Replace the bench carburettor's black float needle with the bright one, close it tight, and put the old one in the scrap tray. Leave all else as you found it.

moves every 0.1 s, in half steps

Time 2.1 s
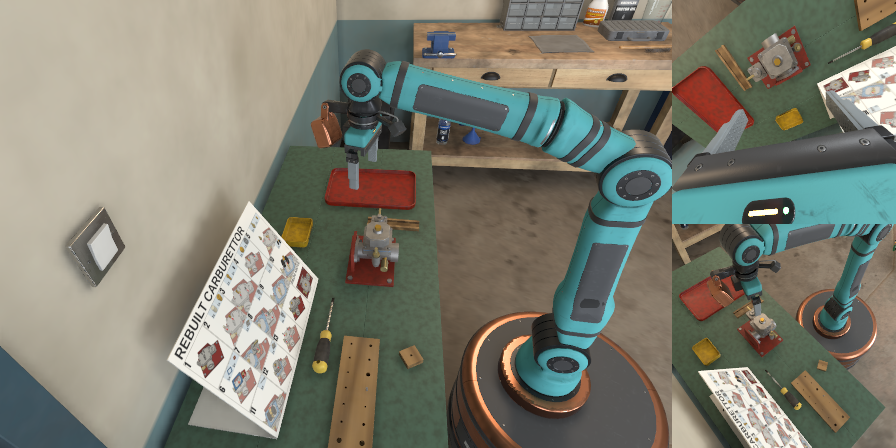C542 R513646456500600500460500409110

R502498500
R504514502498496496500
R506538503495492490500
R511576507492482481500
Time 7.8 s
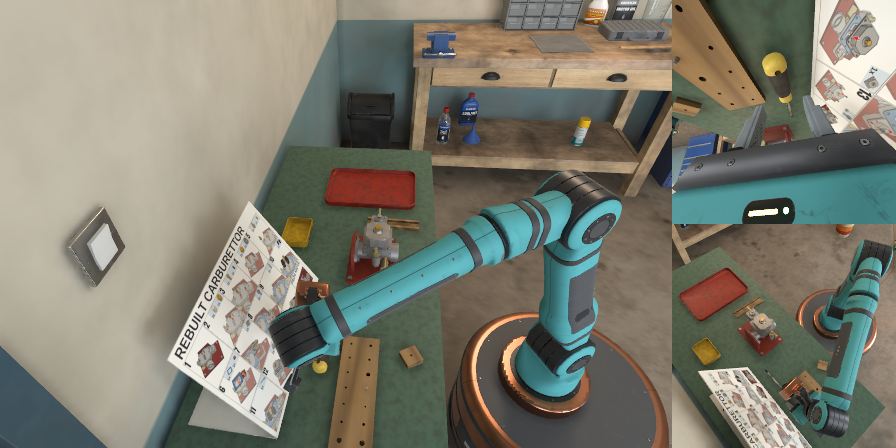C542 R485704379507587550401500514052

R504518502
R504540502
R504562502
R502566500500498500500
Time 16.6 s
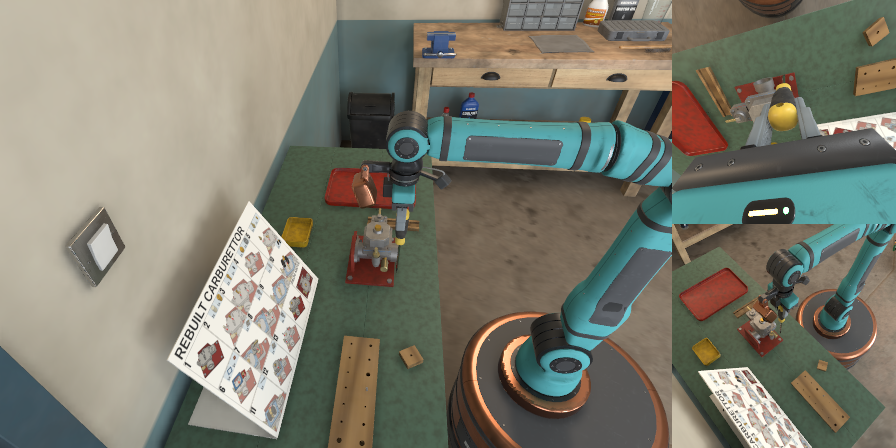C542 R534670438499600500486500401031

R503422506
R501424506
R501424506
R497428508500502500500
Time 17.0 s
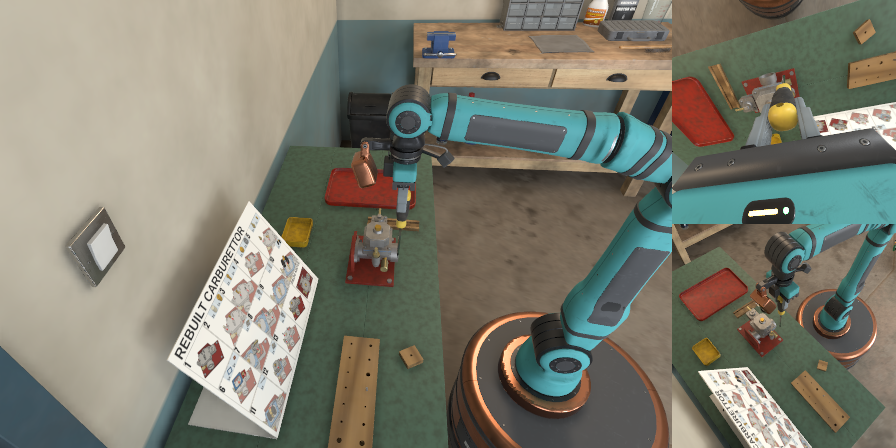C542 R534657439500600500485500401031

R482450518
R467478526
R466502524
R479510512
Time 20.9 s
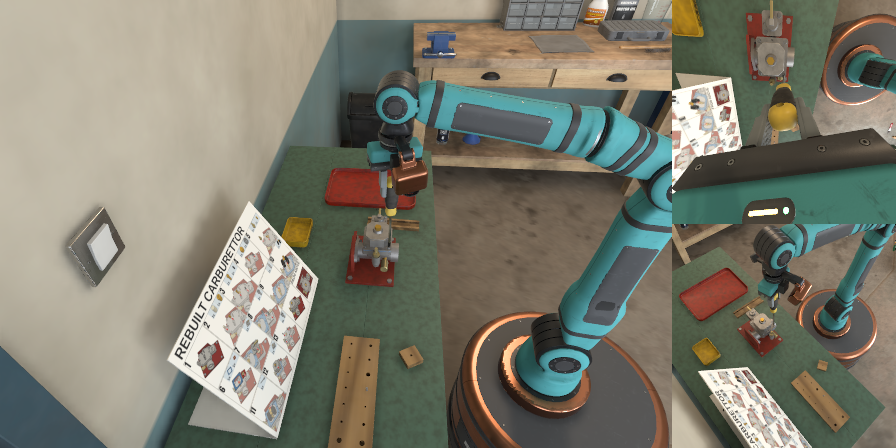C542 R529652443500600500600500505031

R500498500500634502500
R502496500500634502500
R502496502500632502500
R502496502500632500500
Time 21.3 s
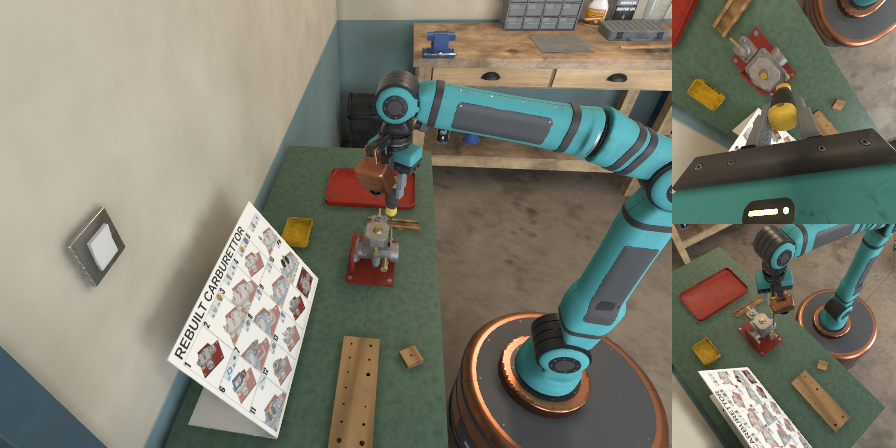C542 R528652443500600500573500431031

R502498502500634500500
R502498500500634500500
R504498500500634500500
R502498500500632500500
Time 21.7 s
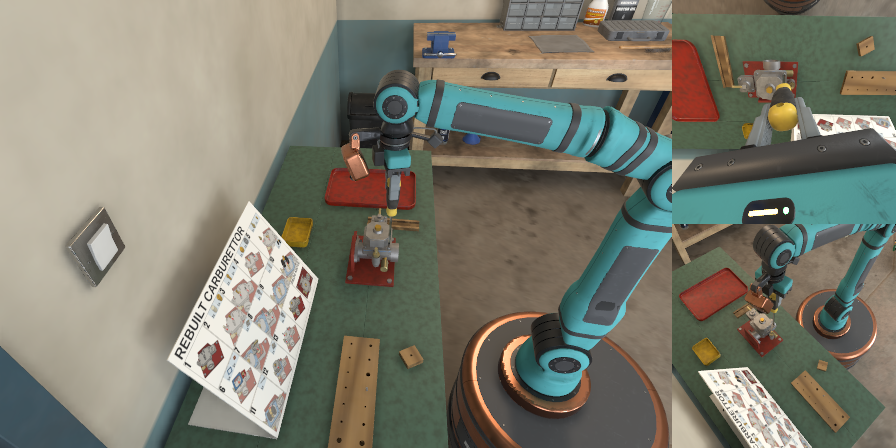C542 R528652444500600500500500400031

R502498500500620500500
R502498500502600500500
R502500500502568500500
R502504500500536500500
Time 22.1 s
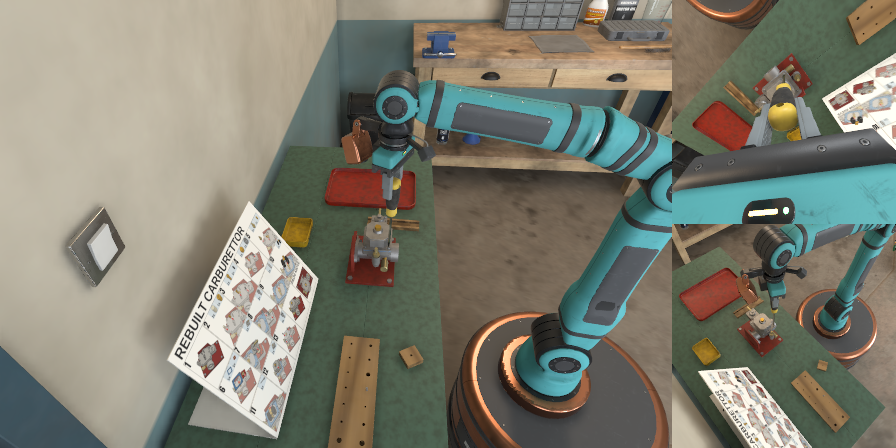C542 R528653444500600500441500419031

R502506500
hold
R504500500500500500500
hold
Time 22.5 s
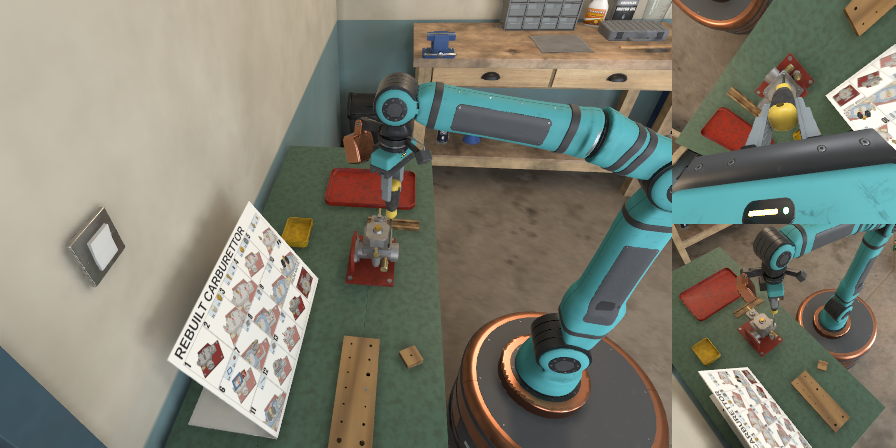C542 R528654444500600500436500423031

hold
R502498500500456500500
R502498500500410500500
R502498500500376500500
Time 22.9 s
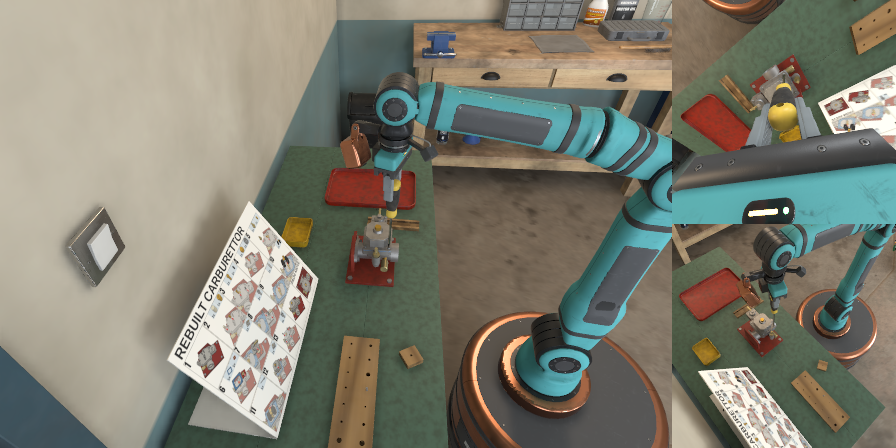C542 R528654444500600500463500407031

R502498500500368500500
R502498498500368500500
R502498498500366500500
R502498498500366500500
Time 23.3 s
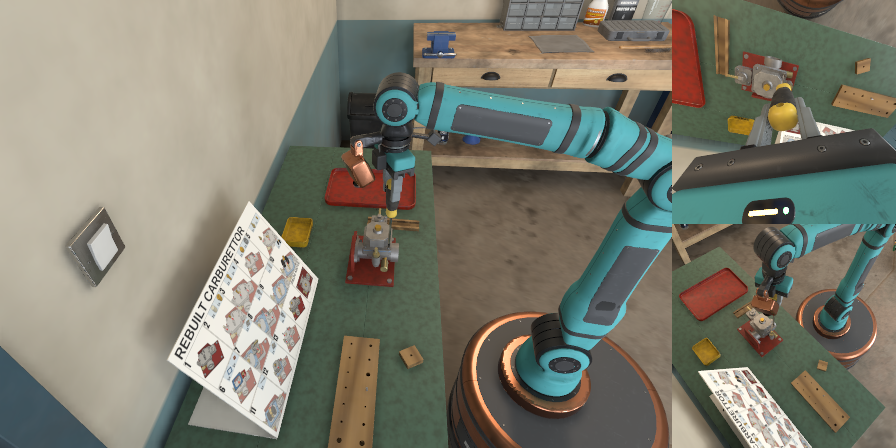C542 R528654443500600500541500409031

R502498500500366500500
R502498500500366500500
R502498500500366500500
R504498500500366500500
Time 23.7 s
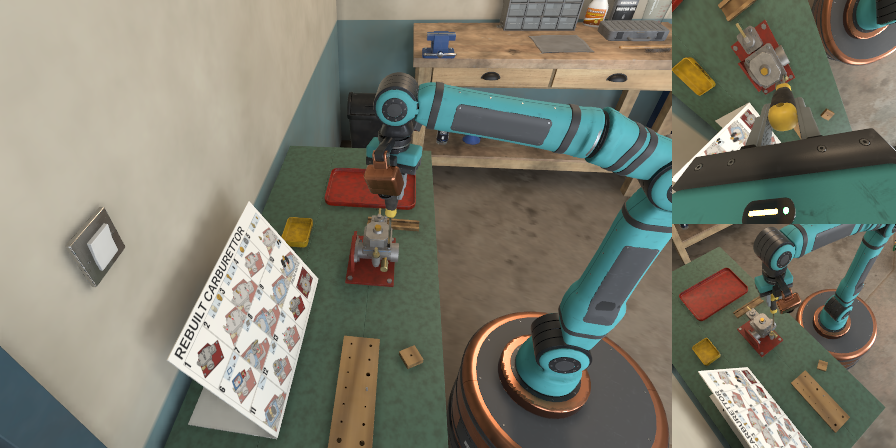C542 R528653443500600500595500467031

R504498500500366500500
R504498500500366500500
R504498500500366500500
R502498500500366500500
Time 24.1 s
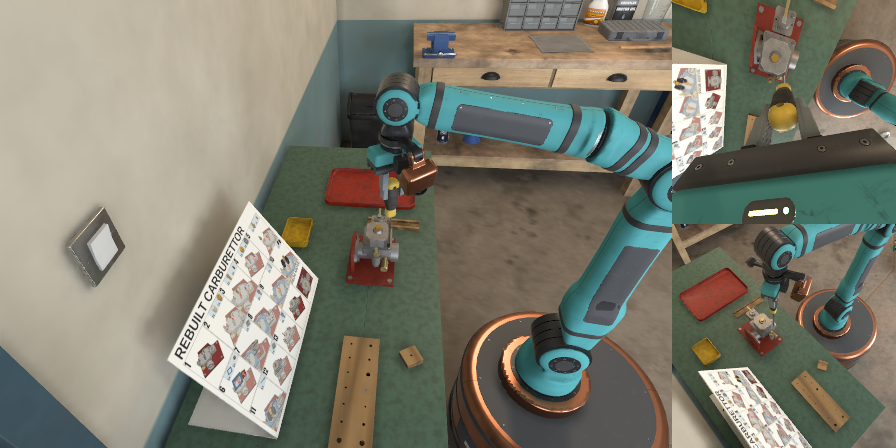C542 R529653443500600500589500546031

R504498500500368500500
R502498500500380500500
R502492500500420500500
R502488500500474500500
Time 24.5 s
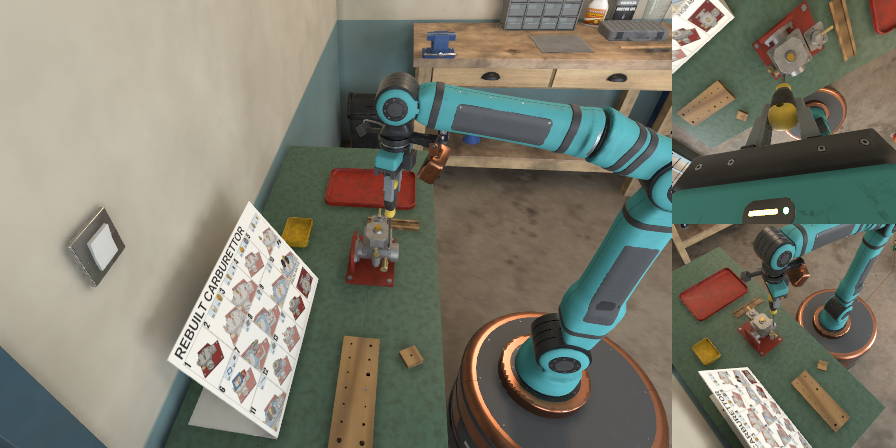C542 R529653443500600500544500590031

R502488500500536500500
R502492500500584500500
R502496498500614500500
R502498498500628500500
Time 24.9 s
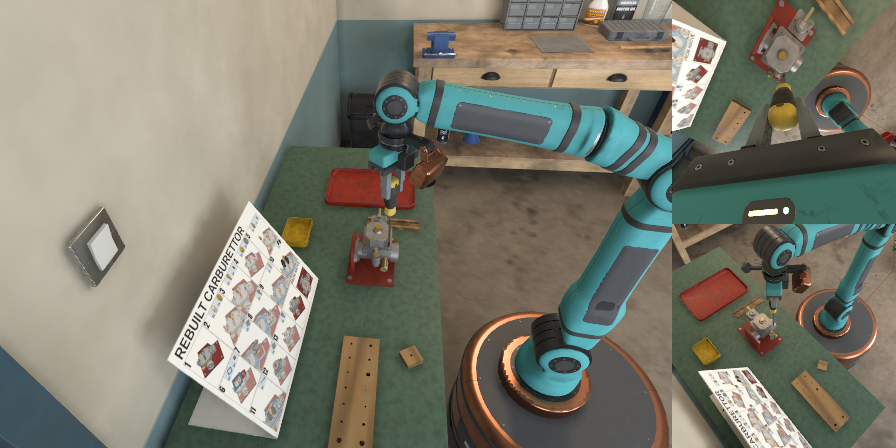C542 R529652443500600500581500559031

R502498498500632500500
R502498500500632500500
R500498500500632500500
R500496502500632502500
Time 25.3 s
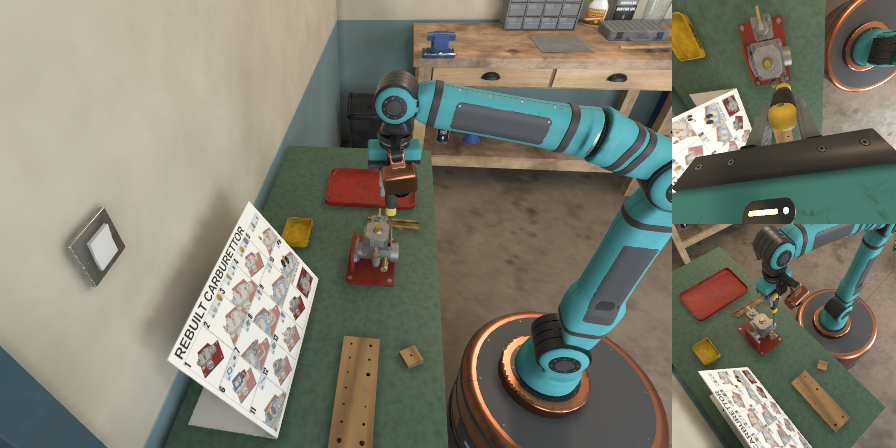C542 R528652443500600500599499483031

R500496502500634502500
R502496502500634502500
R502498500500634500500
R502498500500634500500
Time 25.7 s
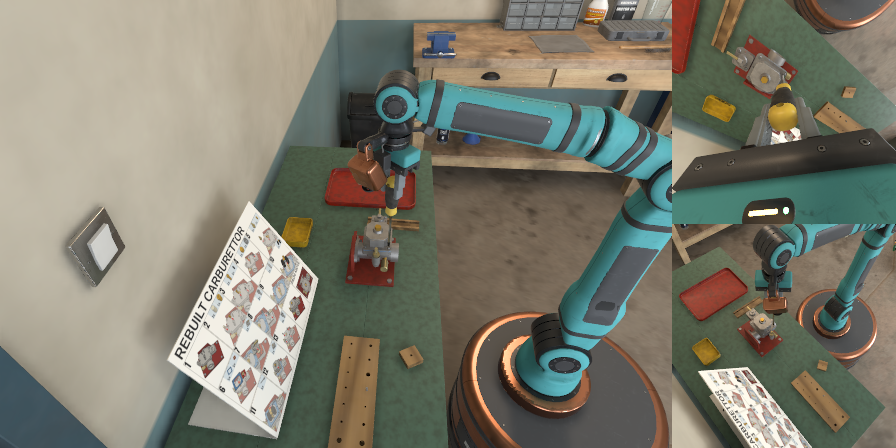C542 R528652444500600500564500423031

R502498500500634500500
R502496502500634500500
R504496502500630500500
R504498502500612500500
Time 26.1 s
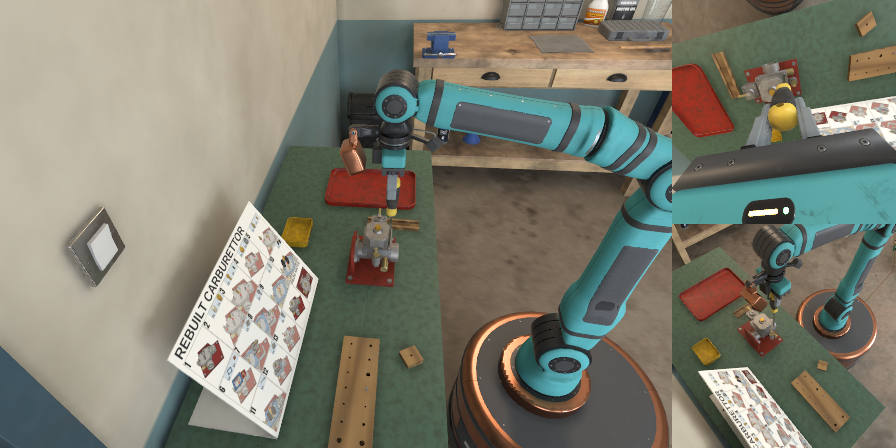C542 R528652444500600499479499402031

R504498500502588500500
R502502500502554500500
R502506500
hold
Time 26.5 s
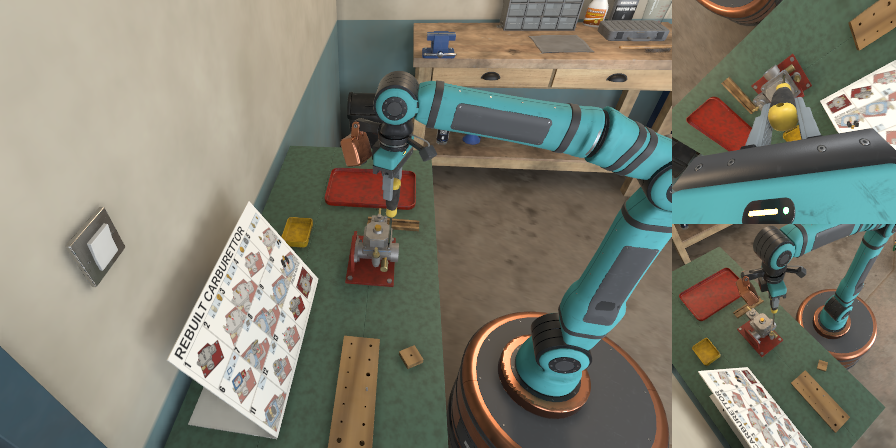C542 R528653444500600500450500414031

hold
R502498500500500500500
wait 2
R502498498500456500500
R502498498500410500500
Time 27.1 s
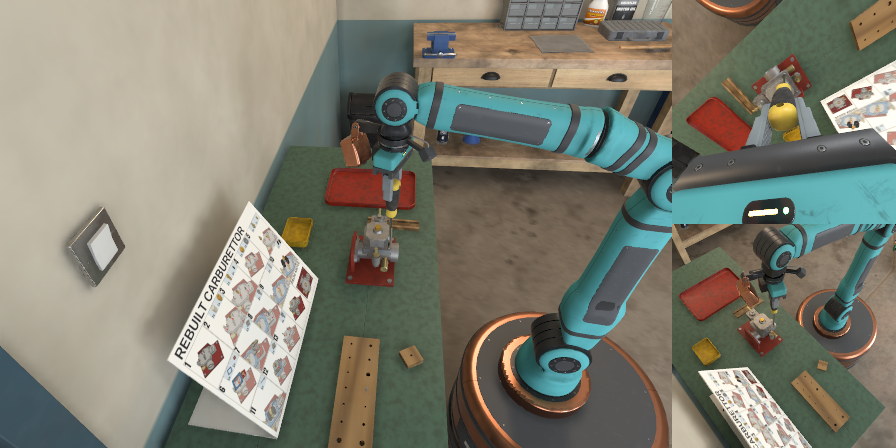C542 R528653444500600500454500411031

R502498498500374500500
R502498498498366500500
R502498498498366500500
R502498498498366500500
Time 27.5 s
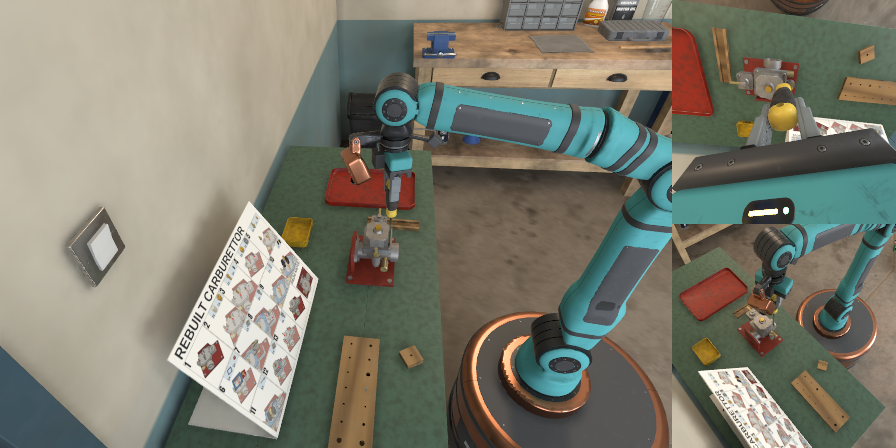C542 R528653444500600500529500404031

R502498498498366500500
R504498498498364500500
R504498498500364500500
R504498498500364500500
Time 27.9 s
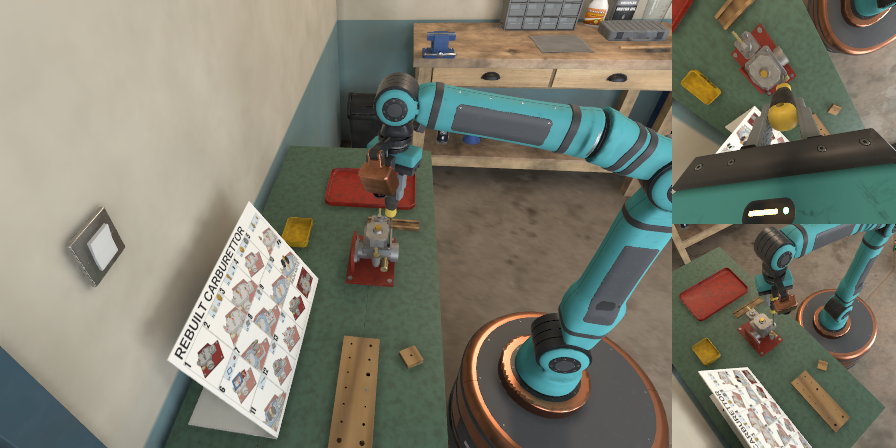C542 R528653443499600500590501456031

R504498500500366500500
R502498500500366498500
R504498500500366498500
R504498500500364500500
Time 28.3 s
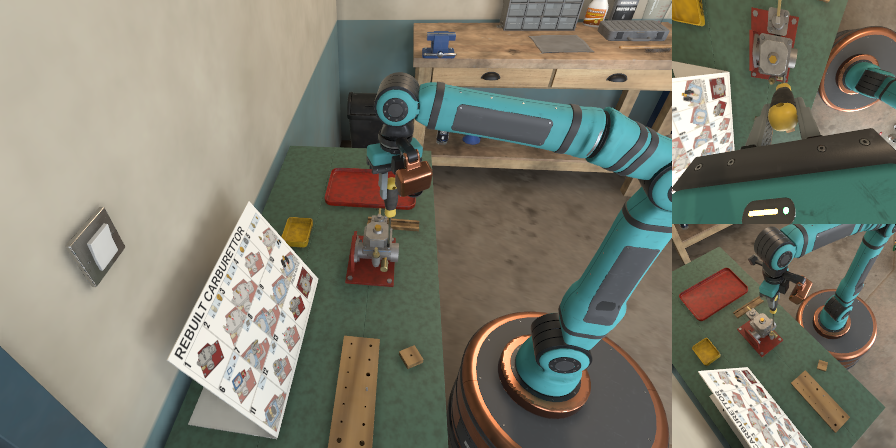C542 R528653443500600500594500535031

R504498500500364500500
R504494500500392500500
R502490500500438500500
R502488500500502500500
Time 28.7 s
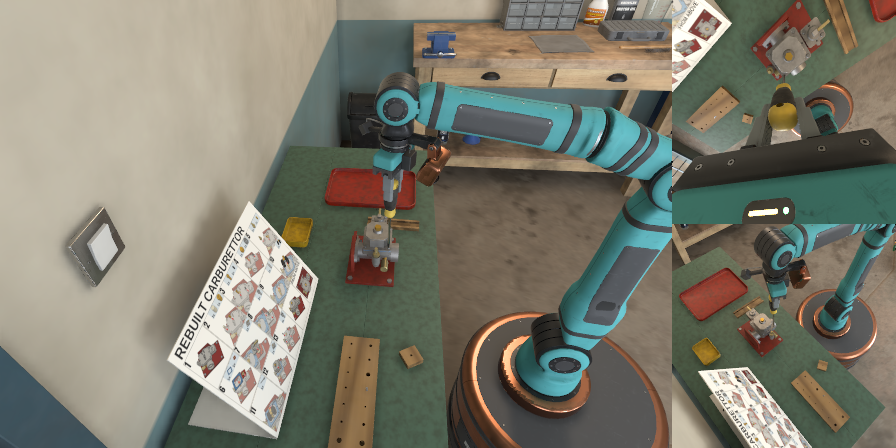C542 R529653443500600500552500586031

R502490500500558500500
R502494500500598500500
R500498500500620500500
R500498500500628500500
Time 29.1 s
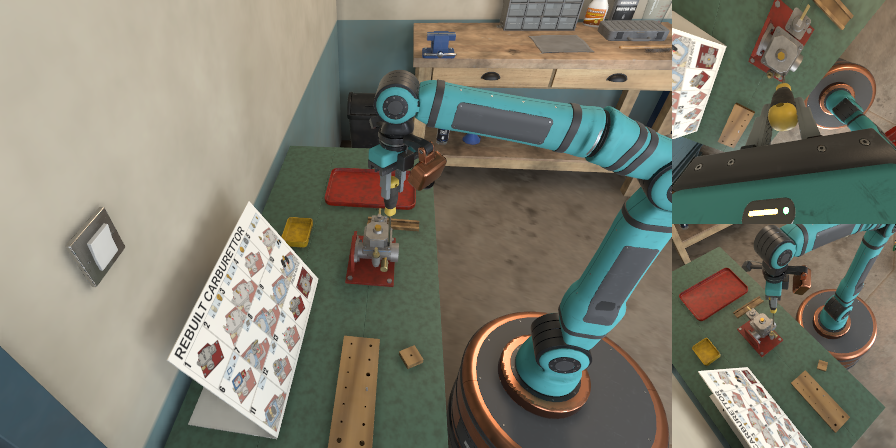C542 R529652443500600500585500553031

R500498500500632500500
R500496500500632500500
R502496500500634500500
R502496500500634502500
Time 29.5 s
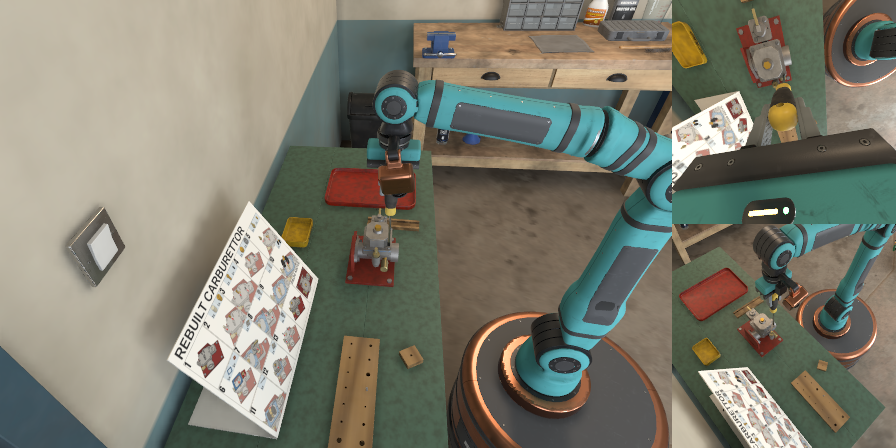C542 R528652443500600500597500477031

R502498500500634502500
R502498500500634502500
R502498502500634500500
R502498502500634500500
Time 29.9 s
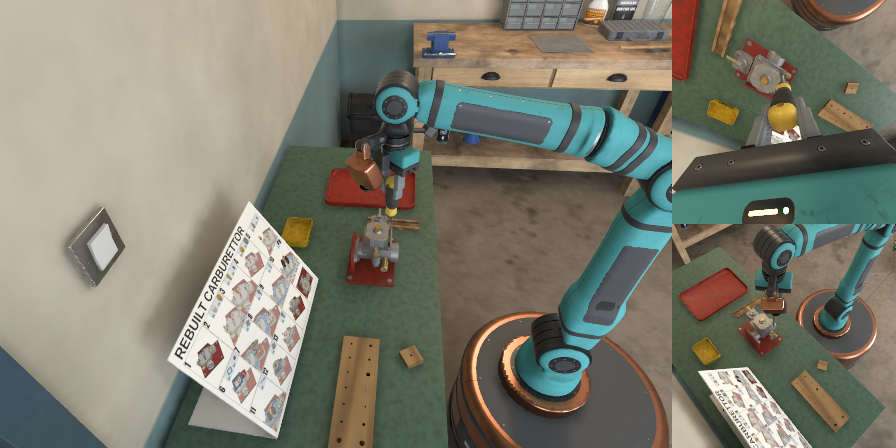C542 R528652443500600500558500419031

R502496502500632500500
R502496500500632500500
R504496500500624500500
R504498500500606500500
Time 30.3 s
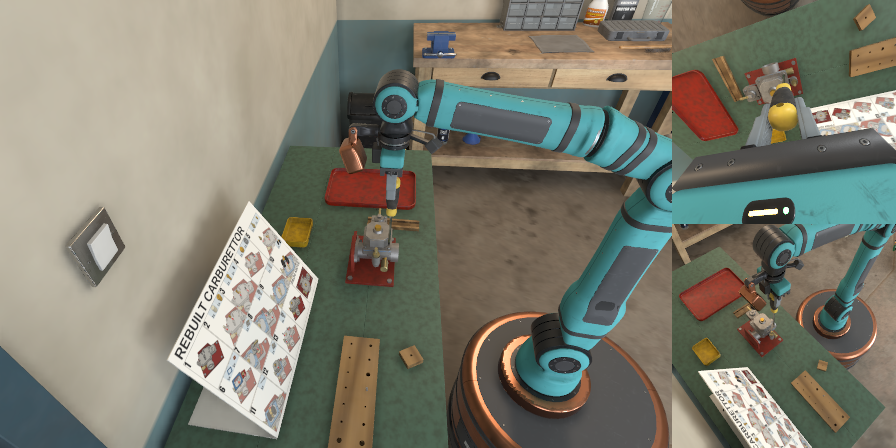C542 R528652444500600499473499404031

R504500502502576500500
R502504502502542500500
R502506500
hold
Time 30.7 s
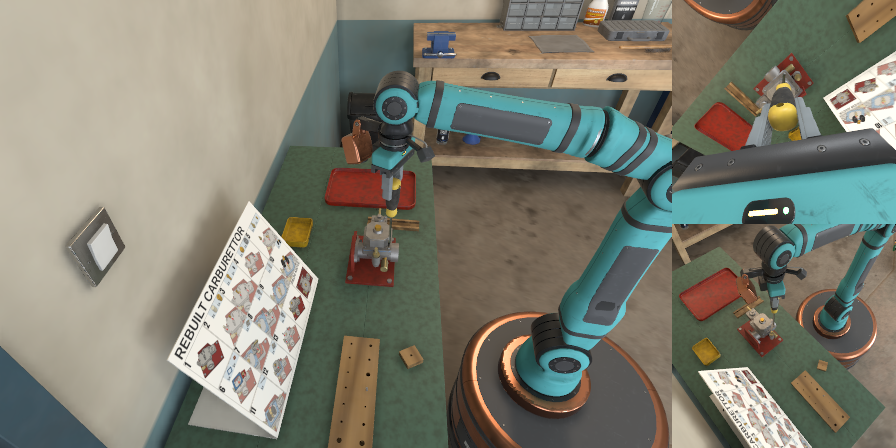C542 R528653444500600500442500418031

hold
R502498500
hold
hold
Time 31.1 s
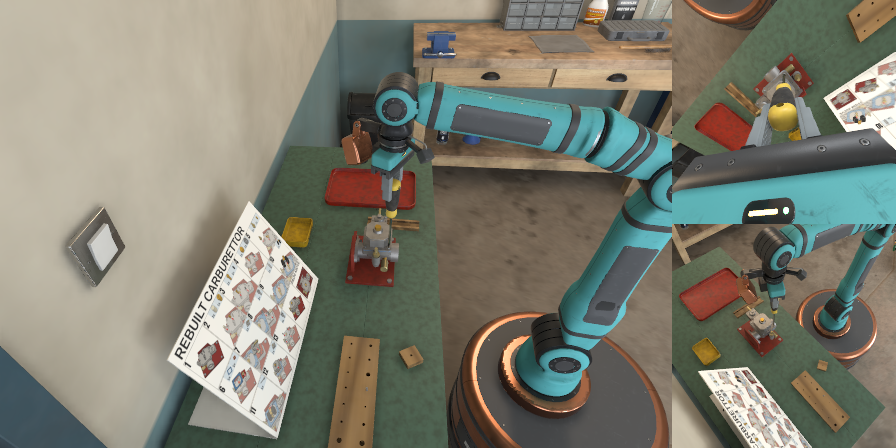C542 R528653444500600500442500418031

R502498500500456500500
R502498498500410500500
R502498498500374500500
R502498498498366500500
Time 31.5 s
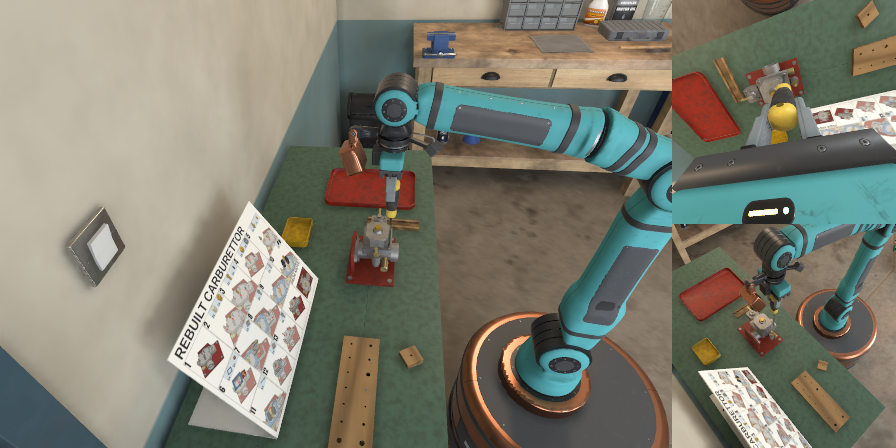C542 R528653443500600501490501400031

R502498500498366500500
R502498500498366500500
R502498498500366500500
R504498498500364500500
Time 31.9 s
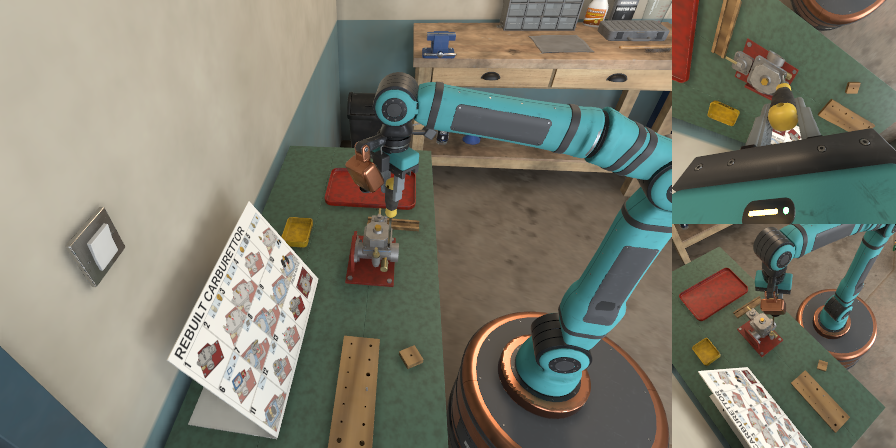C542 R528653443500600500566500424031

R504498498500364500500
R504498500500364500500
R504498500500366500500
R502498500500366500500
